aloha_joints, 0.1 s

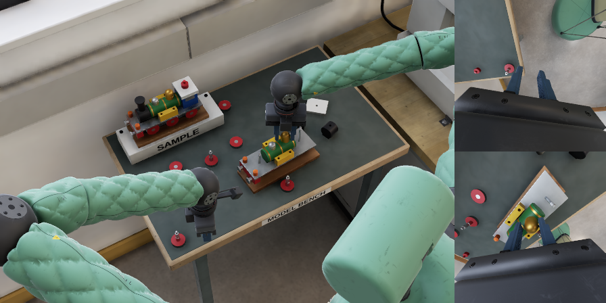R joints 93 67 -109 119 -98 75 98, 647 -369 135, 0 0 -100, -71 -70 0, 34. L joints 116 22 -130 127 93 -53 151, 555 11 172, 1 0 -100, -82 58 -1, 31. Torso joints 795. Base. Camera -73 438 1552, 45 -37 -81, -67 -74 -4
[2.022, 0.377, -2.265, 2.212, 1.620, -0.919, 2.628, 0.28, 1.616, 1.166, -1.898, 2.072, -1.703, 1.313, 1.715, 0.30, 0.795, 0.000, 0.000, 0.000]

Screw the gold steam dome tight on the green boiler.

[2.020, 0.377, -2.267, 2.211, 1.617, -0.917, 2.628, 0.28, 1.622, 1.164, -1.907, 2.071, -1.703, 1.308, 1.236, 0.30, 0.797, 0.000, 0.000, 0.000]
